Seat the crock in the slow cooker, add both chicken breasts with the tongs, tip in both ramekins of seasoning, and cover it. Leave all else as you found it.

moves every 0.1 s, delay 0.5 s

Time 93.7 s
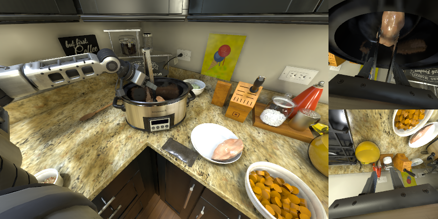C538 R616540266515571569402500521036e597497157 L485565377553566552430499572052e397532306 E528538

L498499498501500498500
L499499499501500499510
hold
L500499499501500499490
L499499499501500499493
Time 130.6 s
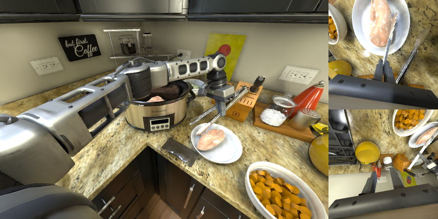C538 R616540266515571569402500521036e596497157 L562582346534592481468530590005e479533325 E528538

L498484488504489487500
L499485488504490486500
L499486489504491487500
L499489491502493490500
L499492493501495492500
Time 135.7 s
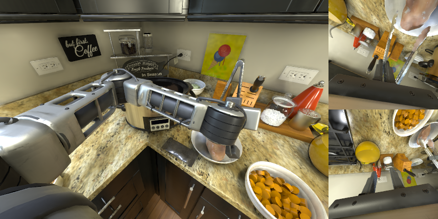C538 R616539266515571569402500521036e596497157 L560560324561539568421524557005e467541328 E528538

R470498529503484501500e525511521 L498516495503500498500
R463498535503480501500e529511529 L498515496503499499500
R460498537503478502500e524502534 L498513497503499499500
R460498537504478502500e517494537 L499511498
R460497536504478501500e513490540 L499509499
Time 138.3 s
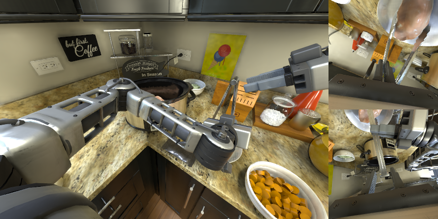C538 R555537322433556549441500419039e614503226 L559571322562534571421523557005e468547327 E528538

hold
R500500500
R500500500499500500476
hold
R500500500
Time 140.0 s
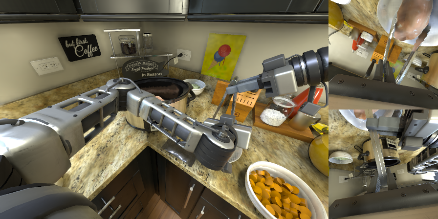C538 R548542327434556549441500420018e611504234 L559571322561534571421523557005e468547327 E528538

L487492488499500503520
L488491496497501508500
L488490503495501512518
L489490506494502513500e490480504
L490491506494502513510e492478503
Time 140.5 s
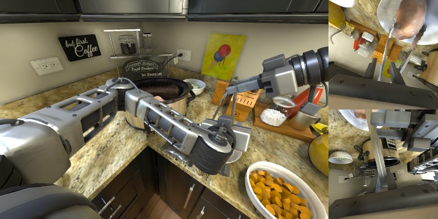C538 R548542327433556549441500420018e611504234 L555569319562534571422522558036e467546327 E528538

L492493505495501511500e493484503
L494495503497501508500
L497497501498501504500
hold
hold
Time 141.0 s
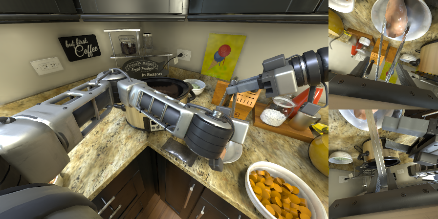C538 R548542327433556549441499420018e611504234 L549564318556549566420513559084e464541328 E528538

L500500501
L500501501
L503505505
L507509509500499500500
L509511512
L509511512
L508510511
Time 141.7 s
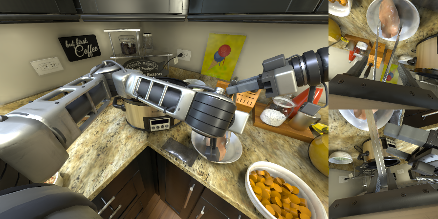C538 R548542327433556549441499420018e611504234 L547562319552558563420507560084e462536329 E528538

L507509509
L504505505
hold
L500500500
L500500500500500500460
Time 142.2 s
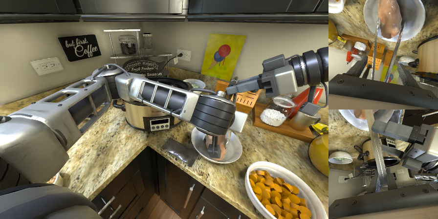C538 R548542327433556549441499420018e611504234 L550566324552558563419507559084e462538329 E528538

L500500500500499500460
L500500500500499500460
L500500500500500500490
L500500500500500500490
L500500500500500500490
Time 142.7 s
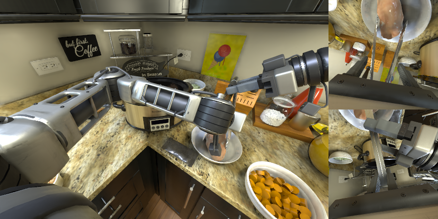C538 R548542327433556549441499420018e611504234 L552569327552558563419507559084e462540329 E528538

L500500500500500500490
L500500500500500500490
L500500500500500500490
L500500500500500500490
L500500500500500500490
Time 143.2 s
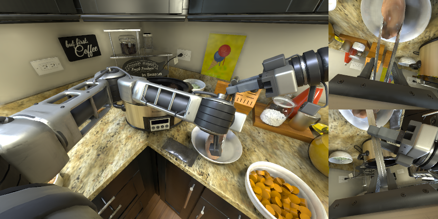C538 R548542327433556549441500420018e611504234 L552569327551558564419507558046e462540329 E528538

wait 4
R500501500499500500522
hold
R500501500500500500500
hold
R505498496
R514494490
R521491485
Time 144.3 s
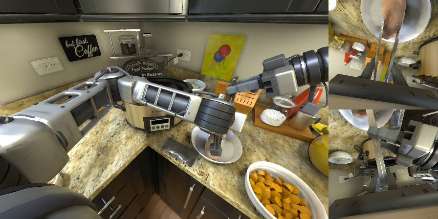C538 R548542327433556549441499420026e611504234 L552569327551558564419507558043e462540329 E528538

R524491483500501500500
R526494480499505500500
R529497476498511499500
R532498472497516499500
R535500469497519499500
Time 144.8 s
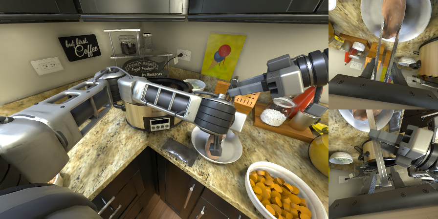C538 R550542325433556549441499420040e613504231 L552569327551557564419507558043e462540329 E528538

R537501468497521498500 L500498500
R537501468496521498500 L500492500
R536501468496521499500 L501486499500501500500
R537501467496521498500 L503481498501502501500e502486501
R538501466496521498500 L504478497502503501500e504482500
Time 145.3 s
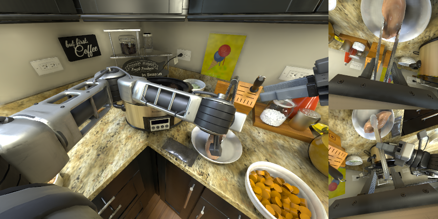C538 R565539313442558557429498429040e618503212 L552569327551557564419507558043e462540329 E528538

R538501466496521498500 L504474495503504502500e504483500
R538501466496521498500e502545471 L504474495503504502500e506485500
R538501466496521498500 L504477496503504502500
R539502465496521498500 L504484497502503501500
R538501465496521498500
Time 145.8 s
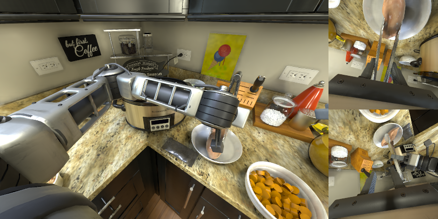C538 R585539295468563571408497462040e617505185 L553564326551558563420506559043e463537329 E528538

R534501469496519499500 L500498500
R526501476496514499500
R517501484497509499500
R508501492
hold
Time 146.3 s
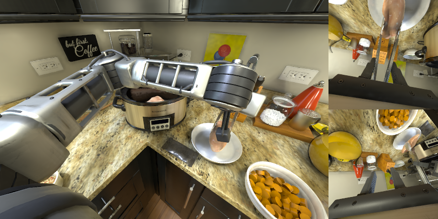C538 R605539277498568574400498499040e618532172 L555553324554557562424501565043e465529328 E528538

hold
L497488502
L494475504
L491465506501501500500
L489461507e488479499
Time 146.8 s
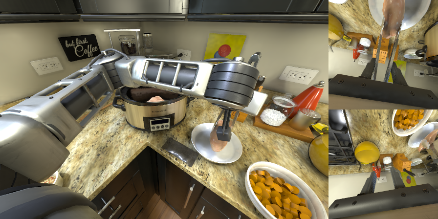C538 R616540266515570569402499521040e617547173 L555552324554557562424501565042e465529328 E528538

L489458508501501500500e487477498
L488458509500501500500
L486460511500502500500
L482462514501502500500
L476468519501503500500
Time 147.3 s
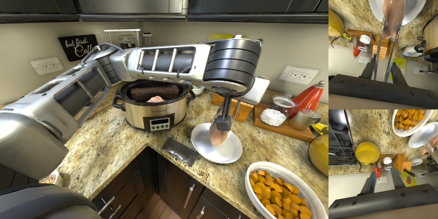C538 R616540266515571569402500521040e617547173 L553544326554557562425500566042e462525329 E528538

L471475523500504500500
L467484528500504500500
L466491530500504500500e459509496
L465495530501505500500e458512494
L464496530501505499500e462513492
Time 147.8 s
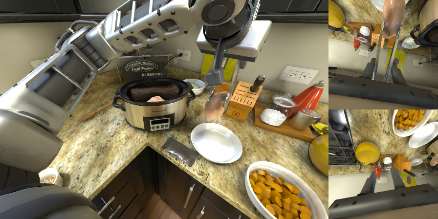C538 R616540266515571569402500521040e617547173 L545522331555557560427500568042e454516328 E528538

L464498531500505500500e464512490
L464498531500505500500
L465497530500505500500
L465498529500504500500
L469504527501504500500
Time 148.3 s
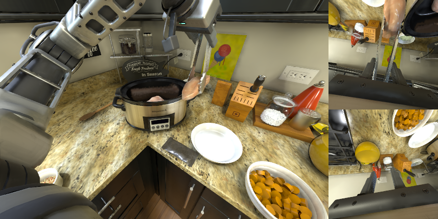C538 R616540266515571569402500521040e617547173 L528514346560557556433499574042e433519326 E528538

L474513523501504500500
L485523514
L494530506500501500500
L501534500
L502533499
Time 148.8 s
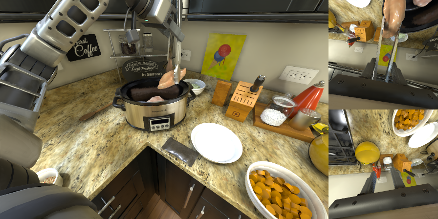C538 R616540266515571569402500521040e617547173 L509514363565558549440500580042e417525320 E528538

L503529499
L503525499e493504495
L503523499
L503521498
L503521498
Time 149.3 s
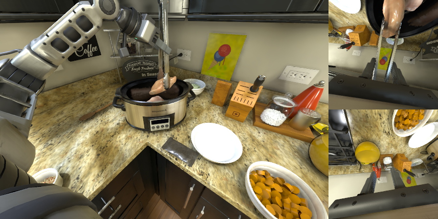C538 R616540266515571569402500521040e617547173 L502527370567557547443499582042e409532316 E528538

L503520499
L503519499
L503516499
L501509499
hold
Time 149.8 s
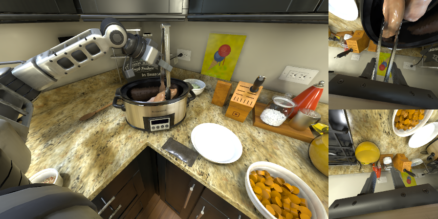C538 R616540266515571569402500521040e617547173 L503541369567557547443499582042e406535314 E528538

hold
hold
L502500497502500501500
L503502494503501501500
L504504493504501501500
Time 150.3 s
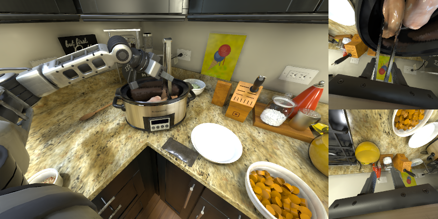C538 R616540266515571569402500521040e617547173 L505551369567557547443499582042e405538313 E528538

L503504493504500502500
L503503493504500502500
L503503494504500502510
L502502496
hold
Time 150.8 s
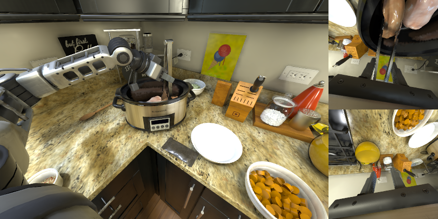C538 R616540266515571569402500521040e617547173 L506552368567557548444496582042e405538313 E528538

L500500500500500500495
hold
hold
L500500500500500500504
hold
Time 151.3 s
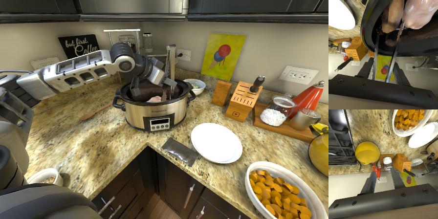C538 R616540266515571569402500521040e617547173 L507553365565556552444489582053e405538313 E528538

hold
hold
hold
hold
L501500499500500500493
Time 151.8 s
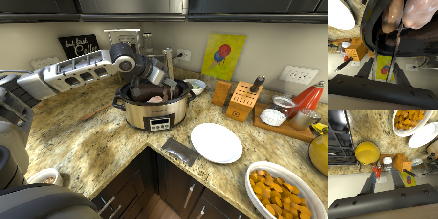C538 R616540266515571569402500521040e617547173 L507553365565556552444489582054e405538313 E528538

L501500498
L502499497
L501498497
L501493498
L499488499500500500496
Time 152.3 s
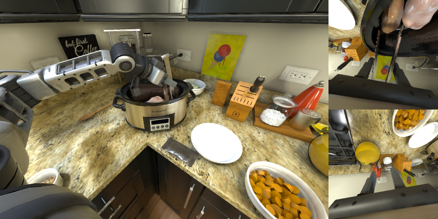C538 R616540266515571569402500521040e617547173 L507553365565556552444489582050e405539313 E528538

L499483499
L498480499500500499493
L498478499
L497479500500500500490
L497481500500500500490
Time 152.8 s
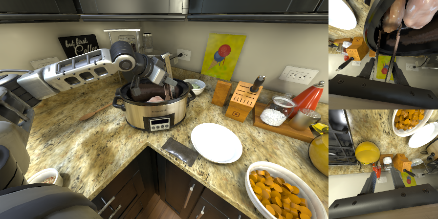C538 R616540266515571569402500521040e617547173 L508552364565556552444489582045e405538313 E528538

L497484501500500500490
L497489500500500500490
L498493500500500500490
L499496500500500500490
L500498500500500500492
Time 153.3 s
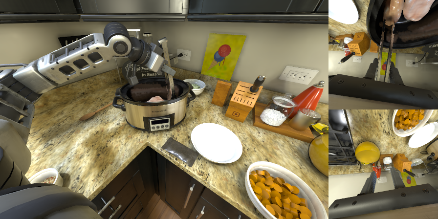C538 R616540266515571569402500521040e617547173 L507541363565556552444490582030e406536314 E528538

L501499500501500500492
L500499500501500500492
hold
hold
L498485498498500499500e499493501
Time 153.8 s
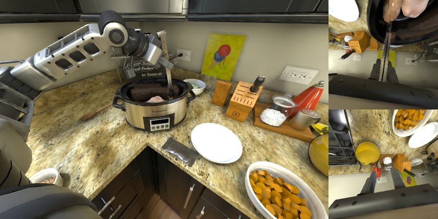C538 R616540266515571569402500521040e617547173 L505537364565556551444490582017e407535314 E528538

Re499496497 L495470495496500497500
L491457492495500497500
L485452490494501497500
L473457486495502499500
L460467482496504501500
L450475479497504502500
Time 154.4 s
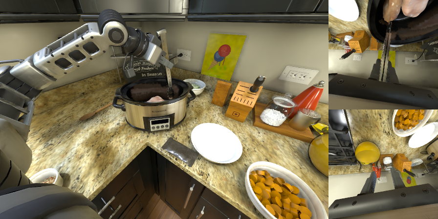C538 R616540266515571569402500521040e617547173 L505535363565556551444491582016e407534314 E528538

L447483478496503504500
L446498479493496506500
L446513481489488507500
L451531484486479508500
L457544487483473508500
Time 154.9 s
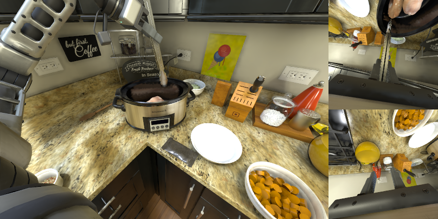C538 R616540266515571569402500521040e617546172 L493513357568558544446500584016e404528312 E528538

L461551488482470509500
L461552488482469509500
L461551487482469509500e487504477
L461550485482469509500e490504479
L463547486483469508500e492501481
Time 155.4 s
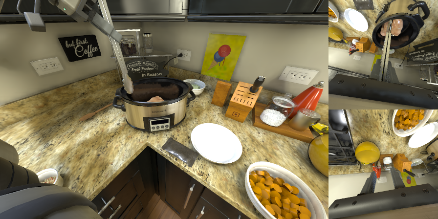C538 R616540266515571569402500521040e617546172 L465515346556571542434507575016e392528298 E528538

L465545487483469506500e493500483
L469541488483469503500
R500500500 L474537490484468500500
L479533493484468498500
L482528496485468495500
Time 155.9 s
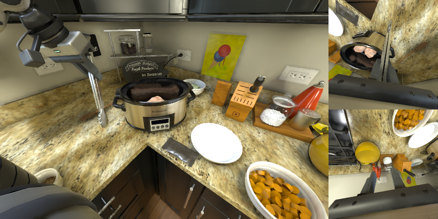C538 R616540266515571569402500521040e617546172 L444542339519591536403511523016e383530284 E528538

L484524500487467493500
L484522504489467492500
L483519511490467490500
L479517519492467489500
L474515528494467488500
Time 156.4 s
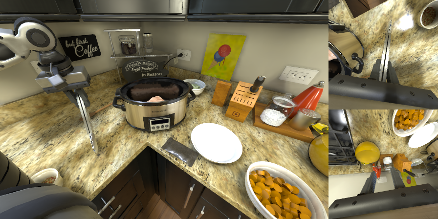C538 R616540266515571569402500521040e617546172 L428564334501599511407505463016e381529277 E528538

L470513535495468487500
L466511542497468487500
L464510546499468487500
L466510548500468488500
L468509548501467488500
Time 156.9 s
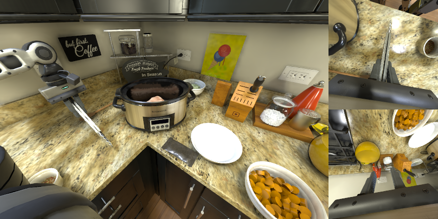C538 R616540266515571569402500521040e617546172 L418576338517598494448504415016e380528275 E528538

L473509548502466489500
L477509547503466490500
L484508545505466491500
L490508542506466492500
L493508540507465493500
